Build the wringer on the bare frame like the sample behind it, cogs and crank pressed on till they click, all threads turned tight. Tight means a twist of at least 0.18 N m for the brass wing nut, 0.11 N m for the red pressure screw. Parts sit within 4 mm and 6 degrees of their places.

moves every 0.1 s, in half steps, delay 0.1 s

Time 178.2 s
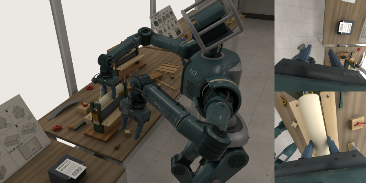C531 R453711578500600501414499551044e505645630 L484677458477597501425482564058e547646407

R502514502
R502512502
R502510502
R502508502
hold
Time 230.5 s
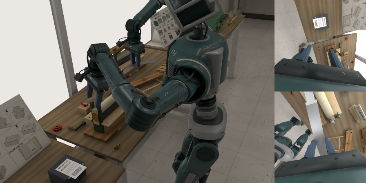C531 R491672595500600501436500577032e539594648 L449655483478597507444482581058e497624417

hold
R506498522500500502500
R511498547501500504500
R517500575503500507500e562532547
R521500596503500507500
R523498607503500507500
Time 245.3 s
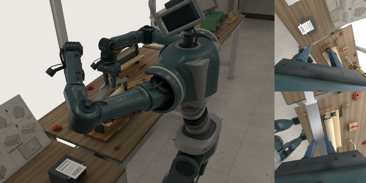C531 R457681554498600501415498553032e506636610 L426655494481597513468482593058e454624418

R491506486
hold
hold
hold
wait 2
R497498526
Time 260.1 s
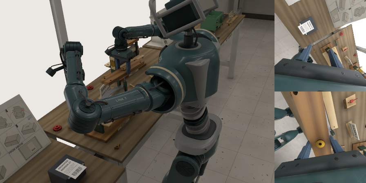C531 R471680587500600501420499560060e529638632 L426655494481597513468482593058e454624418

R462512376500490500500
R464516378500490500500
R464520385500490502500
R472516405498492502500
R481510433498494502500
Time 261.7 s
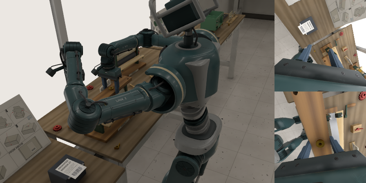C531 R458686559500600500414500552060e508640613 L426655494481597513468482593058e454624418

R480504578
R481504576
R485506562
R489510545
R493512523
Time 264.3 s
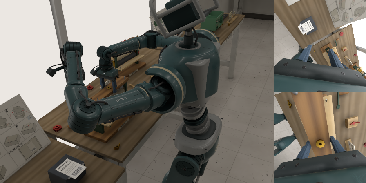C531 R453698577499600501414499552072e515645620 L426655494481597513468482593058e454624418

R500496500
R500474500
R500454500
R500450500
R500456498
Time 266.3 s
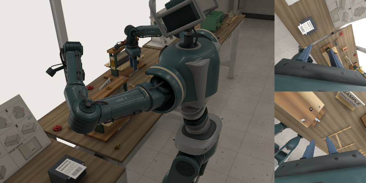C531 R491687624499600501469499595038e563641644 L426655494481597513468481593058e454624418

R579500596500542500500
R579500596500542500500
R579500596500542498500
R579500596500542498500
R580502596502542500500
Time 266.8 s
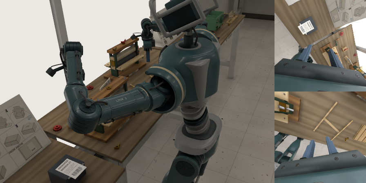C531 R513687650500600501509499600038e587640643 L426655494481597513468481593058e454624418

R577514593502542500500
R575530591500540498500
R567556581500536498500
R557578571500530500500
R552592564502528500500
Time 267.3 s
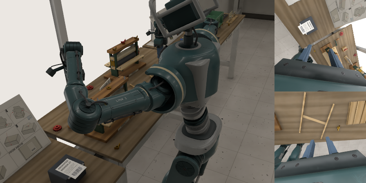C531 R533699674501600501543499590038e599640639 L426655494481597513468481593058e454624418

R548598557502526500500
R548600557500526500500
R546600556500524500500e482512507
R546600556502524500500
R540590553502524500500
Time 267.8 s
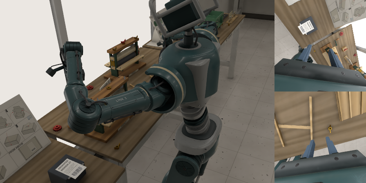C531 R546726689501600500563499577038e596644640 L426655494481597513468481593058e454624418

R536576542502520500500
R524554531502512500500
R513532517500506500500
R505514507500504500500
R502504502
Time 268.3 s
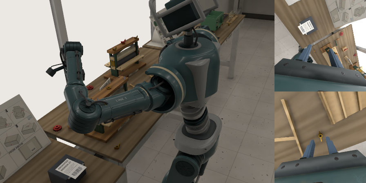C531 R552739697501600500572499569038e589650641 L426655494481597513468482593058e454624418

hold
R500500500
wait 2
R498516500
R498530502
R498534502
R500530502
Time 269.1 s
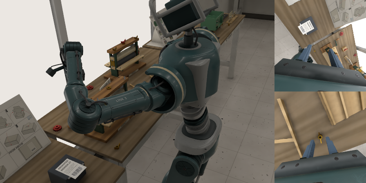C531 R552743697501600500572499569038e586652641 L426655494481597513468482593058e454624418

R500526500
R500522500
R498516500
R500510500500500500462
hold
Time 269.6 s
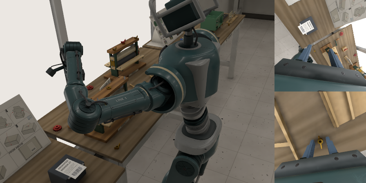C531 R552749697501600500572499569038e584655641 L426655494481597513468482593058e454624418

hold
hold
hold
hold
R500498500
R500482500
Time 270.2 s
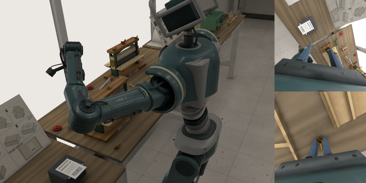C531 R552750697501600500572499569017e584656641 L426655494481597513468482593058e454624418

R500466500
R500462500
R498468500
R500482500
hold
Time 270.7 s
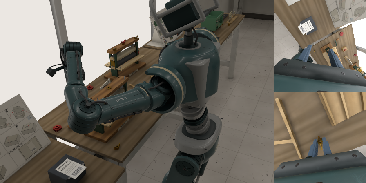C531 R552742697501600500572499569017e588651641 L426655494481597513468482593058e454624418

R500500500
hold
R498496498
R494478491500490500500
R485456483500478500500
R475428470500464500500
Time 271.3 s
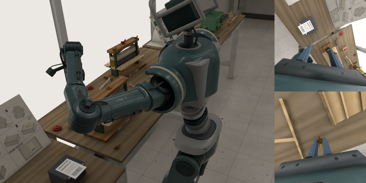C531 R551738696501600501568499573017e590649641 L426655494481597513468482593058e454624418

R467404461500454500500
R463390454500448500500
R461386451498444500500
R463388454498444500500
R461386453498444500500
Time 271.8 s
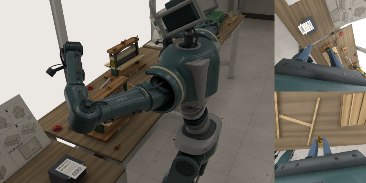C531 R541711684501600502528498596017e600640639 L426655494481597513468482593058e454624418

R461388451498444498500
R457392448498440500500
R452410443498432500500
R448432436498424500500
R445464432498420500500e469494512
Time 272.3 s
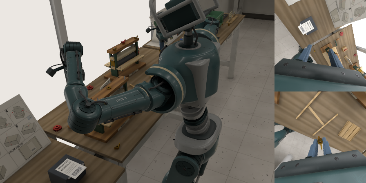C531 R530683670501600502470498595017e597638640 L426655494481597513468482593058e454624418

R443490431500418500500e467494512
R441502429500416500500e463498513
R439502426498414500500e456504514
R441500429498416500500e451502512
R441500429500414500500
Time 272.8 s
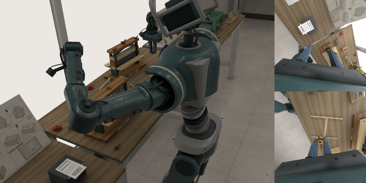C531 R513680650501600502410500544017e585638643 L426655494481597513468482593058e454624418

R443500429500416500500
R443500429498416500500
R441500429498414500500
R441502429498414500500
R441504427500414500500e429496498
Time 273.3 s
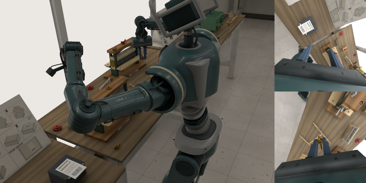C531 R497680631500600501406501465017e567639644 L426655494481597513468482593058e454624418

R441506427500414502500
R441510429498414502500
R441514429498414500500
R443516431500418500500
R446516434500420500500
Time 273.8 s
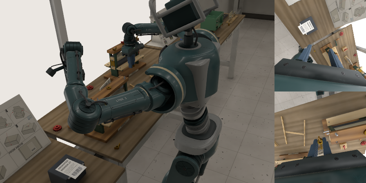C531 R481683611500600500461500408017e546640641 L426655494481597513468482593058e454624418

R453516441500430500500
R461514451500442502500
R472508466500458502500
R482504478500474500500
R490502488500484500500
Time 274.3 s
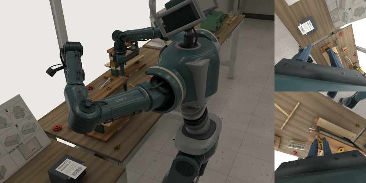C531 R470686597499600500515500401017e534641635 L426655494481597513468482593058e454624418

R495502495
hold
R500500500500500500500
hold
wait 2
R509502514
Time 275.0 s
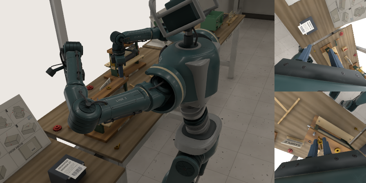C531 R469687596499600500520501402017e533641635 L426655494481597513468482593058e454624418

R519504526
R521508527498500502500
R516510520
R508512510
R502514502
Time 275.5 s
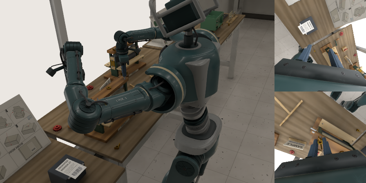C531 R473689602499600499520500402017e539642638 L426655494481597513468482593058e454624418

R500516500
R500516500
R500512500
R500510500
hold
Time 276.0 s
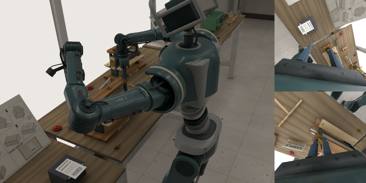C531 R473693602499600500520500402017e540644638 L426655494481597513468482593058e454624418

hold
R500502500500548500500
R500502500500596500500
R500502500500614500500
R500502500500616500500
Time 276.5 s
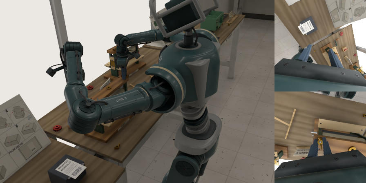C531 R473693602498600500464500407017e539645638 L426655494481597513468482593058e454624418

R500502500498616500500e500498500
R500502500498616500500
R500502500500614500500
R500502500500614500500
R500502500500616500500
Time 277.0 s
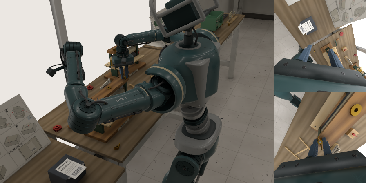C531 R473693602499600501401499490017e539645637 L426655494481597513468482593058e454624418

R500502498500616500500
R500502498500614500500
R500502498498614500500
R500502500498616500500
R500502500500616500500
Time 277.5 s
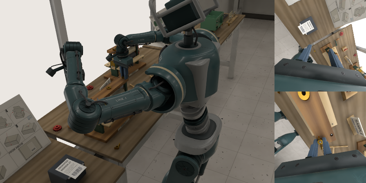C531 R473693602499600501444499583017e539647637 L426655494481597513468482593058e454624418

R500502498500618500500
R498502498500614500500
R498502498500614500500
R498502500500614500500
R498502500500618500500
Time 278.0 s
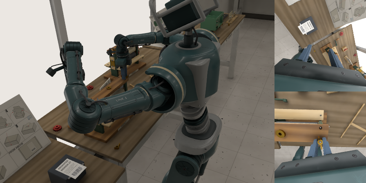C531 R473693602500600500549500587017e539649637 L426655494481597513468482593058e454624418

R498502500500616500500
R498502500500616500500
R498502500500618500500
R498502500500616500500
R498502500500616500500
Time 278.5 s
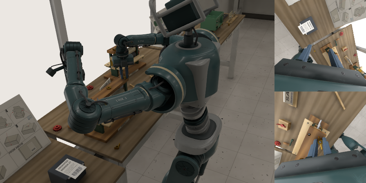C531 R473693602500600500600500497017e539652636 L426655494481597513468482593058e454624418

R500502500500616500500
R500502500500608500500
R500502500500568500500
R500502500500524500529
hold
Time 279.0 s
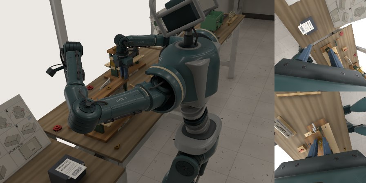C531 R473693602499600500571501430018e539654636 L426655494481597513468482593058e454624418

hold
hold
hold
hold
R498498500500492500500
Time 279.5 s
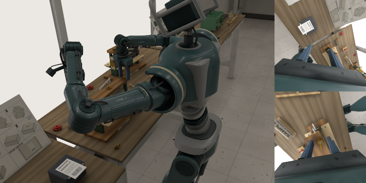C531 R473693602499600500571500430046e539654636 L426655494481597513468482593058e454624418

R498498500500454500500
R500498500500414500500
R500498500500396500500e501484504
R500500500500390500500
R500500500500390500500
